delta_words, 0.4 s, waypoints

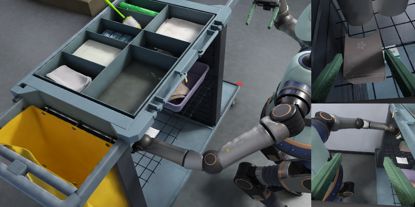R 344 788 1102, -45 37 -81, -86 5 50, 80. L -310 1161 794, -67 62 40, 59 11 80, 80. Camera 1904, -8 74 66, 99 11 0

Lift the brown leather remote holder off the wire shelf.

R left 1 L left 2 down 14 near 3 tipaway 3 tipright 3
